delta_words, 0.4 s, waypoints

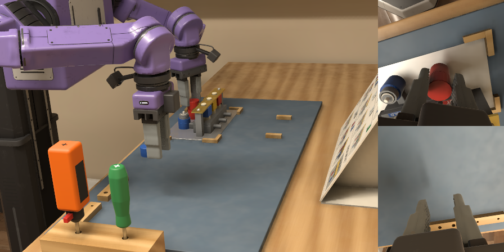R -88 430 1092, 0 100 0, -32 0 -95, 35. L -29 492 1596, 0 100 0, 72 -1 69, 33. Base. Camera 558, -2 34 94, 100 7 0

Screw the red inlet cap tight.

R right 0 tipaway 0 L up 1 near 1 cw 4 open 15 B500500500
